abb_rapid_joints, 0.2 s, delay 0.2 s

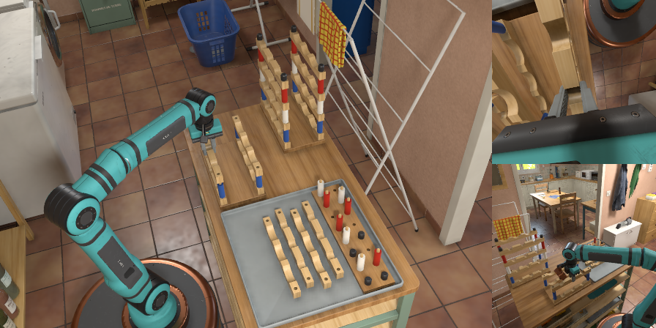R joints -56 -15 111 0 84 -53, 309 365 993, 0 1 -100, -95 -32 0, 24. Base. Camera 610 -987 2300, -9 70 -71, 100 4 -8
MoveAbsJ [-55.8,-15.1,110.7,0.0,84.1,-53.1], vmax, fine, tool0;
g_MoveTo 23.7;
Set_base [0.0,0.0,0.0];

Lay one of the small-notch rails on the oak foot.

MoveAbsJ [-55.8,-15.1,112.1,0.0,82.6,-53.1], vmax, fine, tool0;
g_MoveTo 0.3;
